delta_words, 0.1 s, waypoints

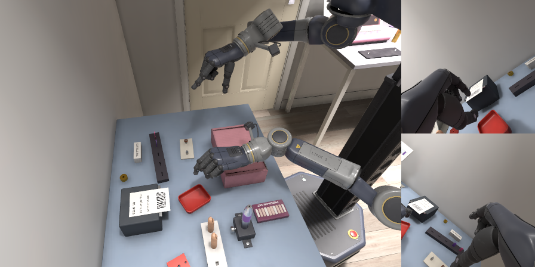R 22 437 616, -34 92 -21, -85 -40 -34, 66, tips 15 -9 124, 15 100 125, 6 43 74, -10 40 66, -22 39 59. L -2 609 426, -62 75 -20, 74 65 16, 17, tips 15 -24 124, 15 -69 125, 6 -44 75, -10 -40 66, -21 -39 60. Base. Camera 723, -1 72 70, 100 2 0

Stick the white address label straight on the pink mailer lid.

R left 1 up 26 away 23 tipaway 2 ccw 1 tipleft 5 open 1t500500500i500502499m500500500r500500500l500500500 L left 66 down 34 near 51 tipnear 5 tipleft 8 open 1t500500500i500500500m500500500r500500500l500500500 B499500500
